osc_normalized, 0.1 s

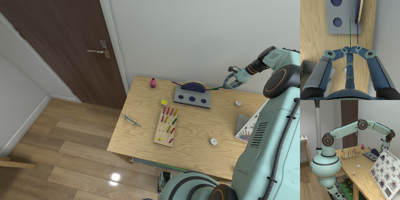R 627 -157 155, 0 32 -95, 86 -48 -17, 4, tips 0 -7 147, 7 5 147, -11 6 145. Base. Head 12 57. Camera 38 224 756, 53 11 -84, 21 -98 0

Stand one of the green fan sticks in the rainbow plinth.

[0.018, -0.019, -0.016, 0.013, -0.004, 0.001, 1.00, 0.000, 0.000, 0.000, 0.000, 0.000, 0.000, 0.000, 0.000, 0.000, 0.000, 0.000, 0.000, 0.000, 0.000]
